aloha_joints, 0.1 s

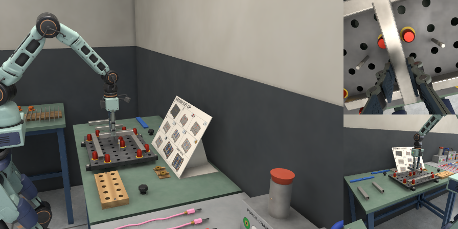R joints 18 35 20 107 -17 42 15, 504 -18 919, -1 0 -100, -5 -100 0, 24. Torso joints 390. Base. Camera 215 -1489 1454, 37 88 -29, 92 -39 -1
[0.319, 0.613, 0.356, 1.864, -0.304, 0.728, 0.255, 0.18, 0.390, 0.000, 0.000, 0.000]

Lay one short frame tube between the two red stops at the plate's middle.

[0.322, 0.624, 0.351, 1.875, -0.314, 0.698, 0.249, 0.00, 0.390, 0.000, 0.000, 0.000]
